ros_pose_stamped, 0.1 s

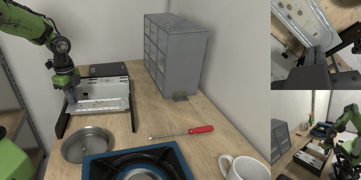R 31 415 931, 0 0 -100, 22 -98 0, 8. Camera 563 84 1335, -48 69 -54, 83 56 -2
pose: {position: {x: 0.0310, y: 0.4154, z: 0.9312}, orientation: {x: -0.994, y: -0.110, z: -0.001, w: 0.001}}
gripper: {position: 0.0078}

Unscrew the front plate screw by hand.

pose: {position: {x: 0.0304, y: 0.4162, z: 0.9321}, orientation: {x: -0.992, y: -0.130, z: 0.000, w: 0.001}}
gripper: {position: 0.0000}
